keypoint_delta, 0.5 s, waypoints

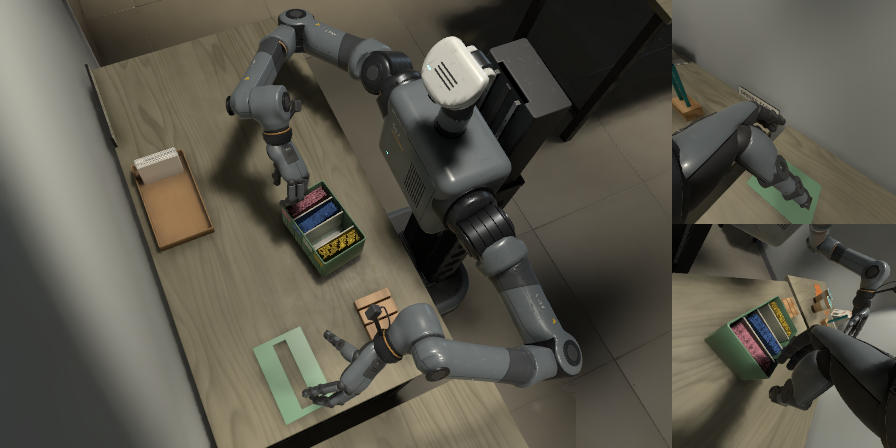R -51 1187 611, -27 94 -21, 67 3 -74, 37, tips 17 20 124, 26 74 125, 6 74 125, -15 74 121. L 36 1117 188, -70 67 26, 27 -9 96, 96, tips 17 13 122, 29 -106 123, 6 -107 125, -18 -107 121. Base. Camera 2158, 5 91 40, 100 -6 0

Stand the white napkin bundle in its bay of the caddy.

R317503550496499513494500500t500500500i500500500m500500500r500500500 L500500500
